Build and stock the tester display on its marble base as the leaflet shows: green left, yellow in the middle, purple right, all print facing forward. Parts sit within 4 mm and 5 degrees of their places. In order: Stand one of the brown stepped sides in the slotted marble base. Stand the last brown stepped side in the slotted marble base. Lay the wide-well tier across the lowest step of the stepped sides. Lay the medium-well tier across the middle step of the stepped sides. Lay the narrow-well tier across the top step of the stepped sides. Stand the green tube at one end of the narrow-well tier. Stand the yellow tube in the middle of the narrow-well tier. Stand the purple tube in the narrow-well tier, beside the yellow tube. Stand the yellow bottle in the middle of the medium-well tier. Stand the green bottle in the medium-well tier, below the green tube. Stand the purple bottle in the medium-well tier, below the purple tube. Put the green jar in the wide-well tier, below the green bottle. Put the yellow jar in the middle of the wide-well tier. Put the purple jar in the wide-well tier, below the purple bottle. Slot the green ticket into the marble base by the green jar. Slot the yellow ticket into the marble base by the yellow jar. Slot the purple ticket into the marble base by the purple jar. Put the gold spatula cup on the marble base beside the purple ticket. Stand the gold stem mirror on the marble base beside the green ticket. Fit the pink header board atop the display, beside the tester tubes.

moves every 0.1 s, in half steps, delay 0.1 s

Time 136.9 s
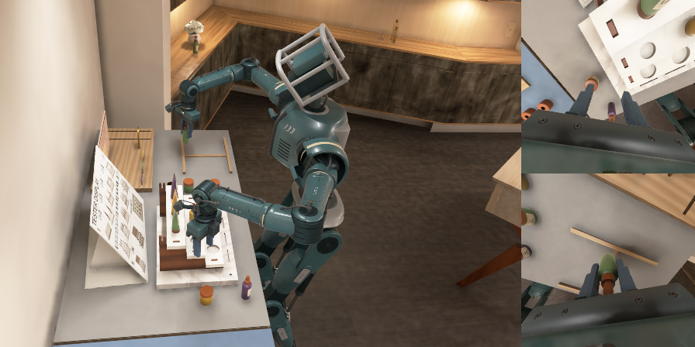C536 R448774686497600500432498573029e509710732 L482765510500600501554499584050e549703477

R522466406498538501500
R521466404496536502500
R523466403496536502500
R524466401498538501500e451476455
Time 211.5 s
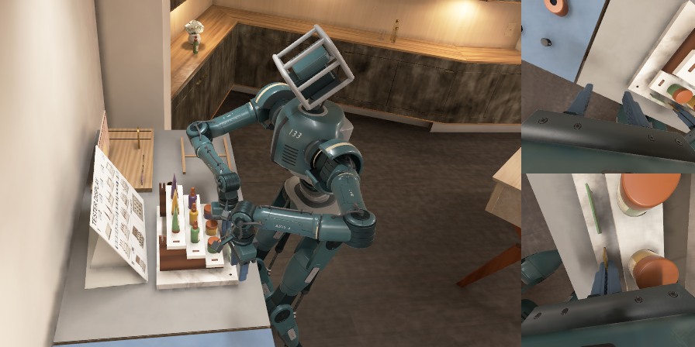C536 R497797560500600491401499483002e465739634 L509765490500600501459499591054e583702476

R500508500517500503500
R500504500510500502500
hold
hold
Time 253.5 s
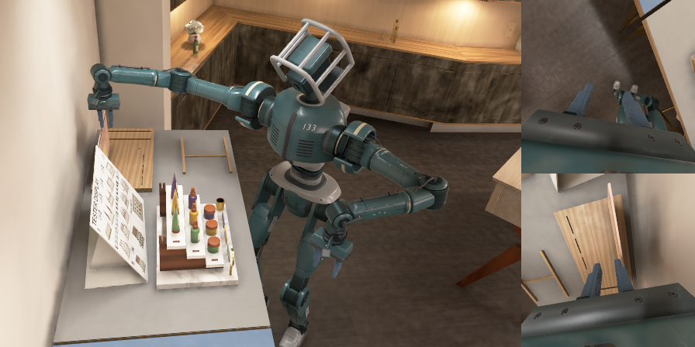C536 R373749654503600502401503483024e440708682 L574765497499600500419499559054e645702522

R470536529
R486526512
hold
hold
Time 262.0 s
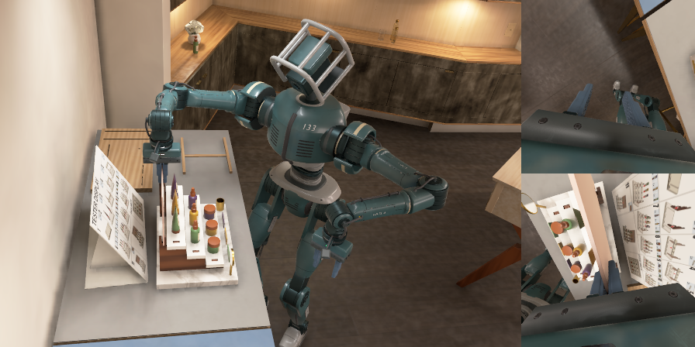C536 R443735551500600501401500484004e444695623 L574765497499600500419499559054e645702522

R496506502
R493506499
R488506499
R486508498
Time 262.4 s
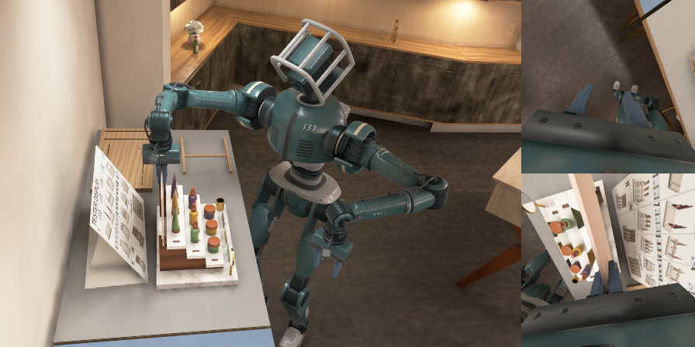C536 R443735551500600502401501484004e443696624 L574765497499600500419499559054e645702522

R487504497
R493500499
R500500500
R505500502
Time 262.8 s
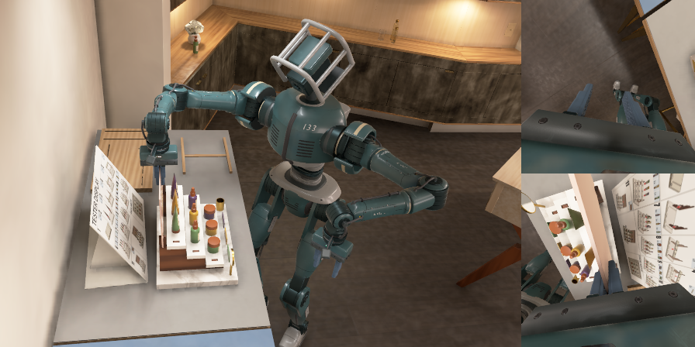C536 R442737551502600502401502484004e443697623 L574765497499600500419499559054e645702522

R508500503
R503500501
R497500499
hold
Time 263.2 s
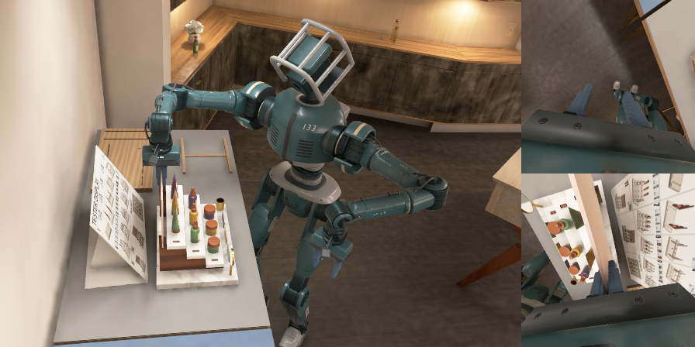C536 R443737551499600501401500484004e443697624 L574765497499600500419499559054e645702522

hold
R500500500
hold
hold
R500506500
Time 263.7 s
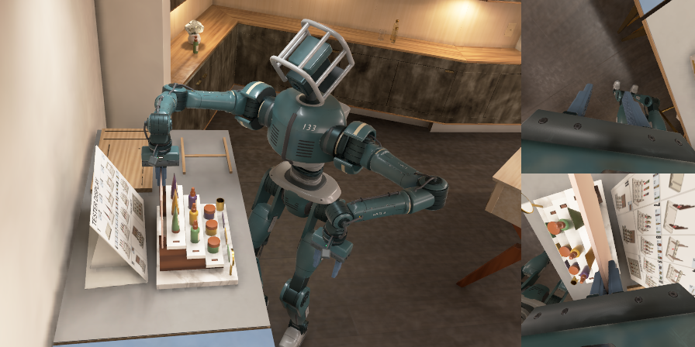C536 R443738551500600501401500484004e443697624 L574765497499600500419499559054e645702522

R500516500
R500522500
R500520500
hold
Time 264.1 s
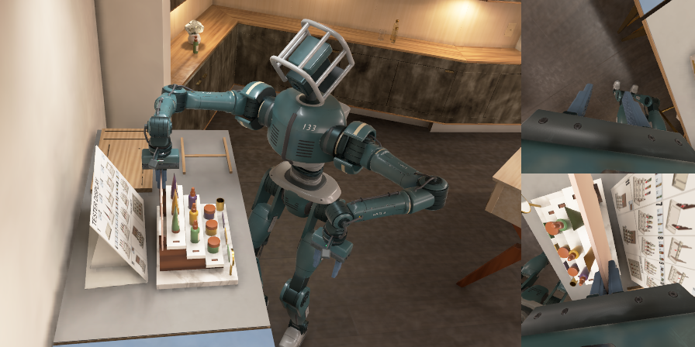C536 R443741551500600501401500484004e442698624 L574765497499600500419499559054e645702522

R502506499500500500514
hold
R500502500
hold
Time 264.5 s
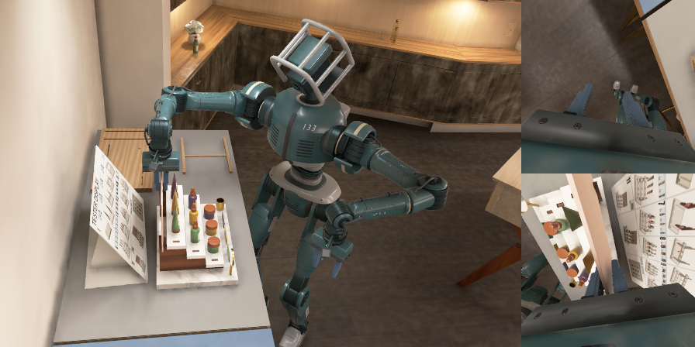C536 R443742551500600502401500484018e442699624 L574765497499600500419499559054e645702522

hold
hold
R500474500e504480496
R500446500
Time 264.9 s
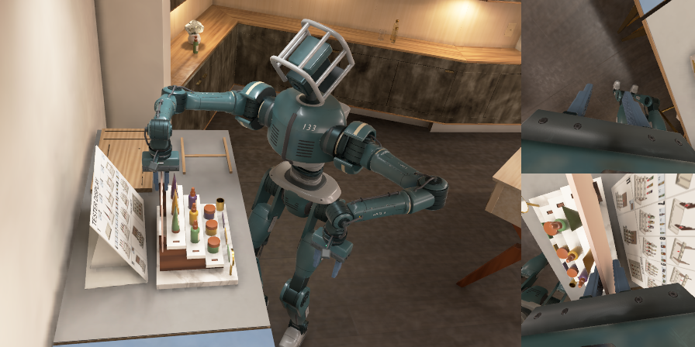C536 R443742551500600502401500484018e442699624 L574765497499600500419499559054e645702522

R502420499
R500410504
R498416528e506452517
R498434555500500500540e496452549
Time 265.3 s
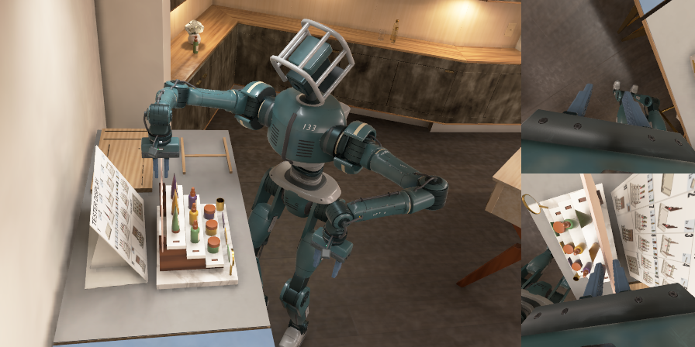C536 R443727551500600501401500484018e445692623 L574765497499600500419499559054e645702522

R496460581500500500540e485460577
R496482594500500500540e479482591
R494494599502500499540e477502597
R496500598502500499540e481514590
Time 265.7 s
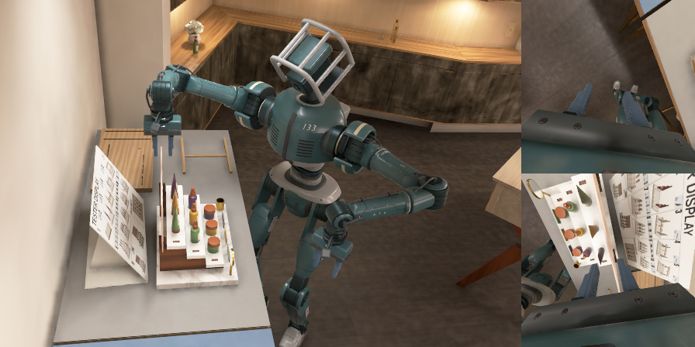C536 R442717567500600501401500484038e442684638 L574765497499600500419499559054e645702522

R496504598500500500540e484520593
R496512598500500500534
R494518599
R494520595
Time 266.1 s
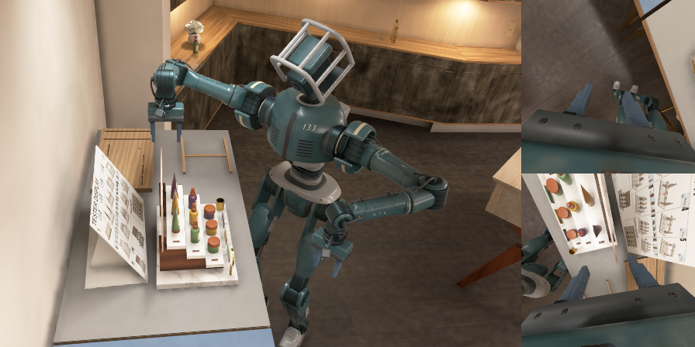C536 R441718588500600501401500484074e438688658 L574765497499600500419499559054e645702522

R495516579
R498512559502500499500
R498508532
hold
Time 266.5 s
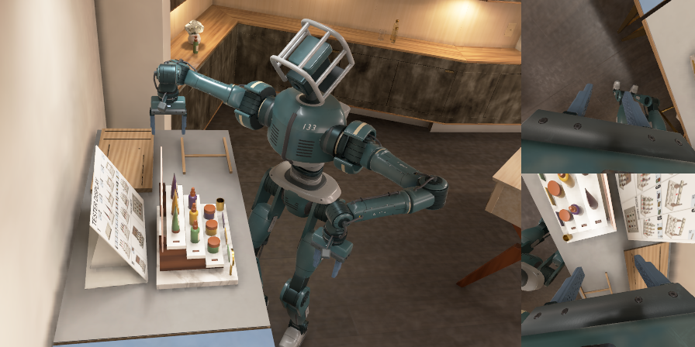C536 R441722605500600501401501484090e439695673 L574765497499600500419499559054e645702522

hold
hold
hold
hold
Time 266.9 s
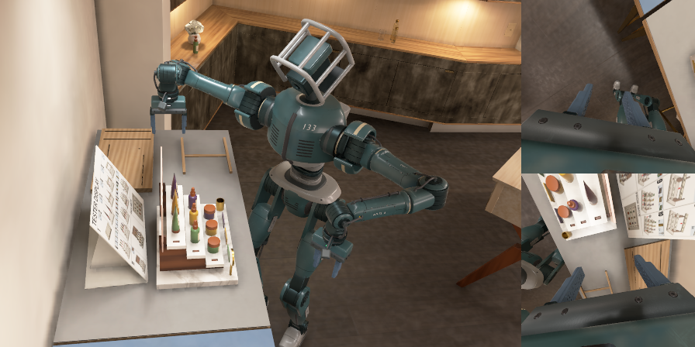C536 R441722606501600501401501484090e439696674 L574765497499600500419499559054e645702522

R500500500
hold
hold
hold
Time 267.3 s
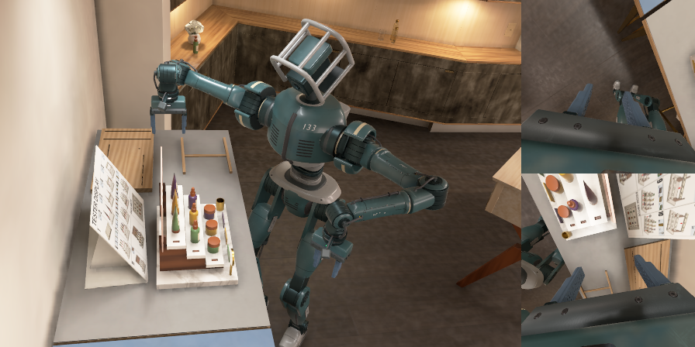C536 R441722606501600501401501484090e439696674 L574765497499600500419499559054e645702522

hold
hold
hold
hold
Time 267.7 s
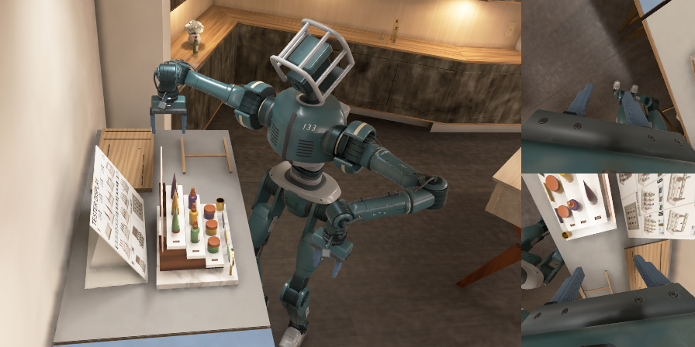C536 R441722606501600501401501484090e439696674 L574765497499600500419499559054e645702522

done
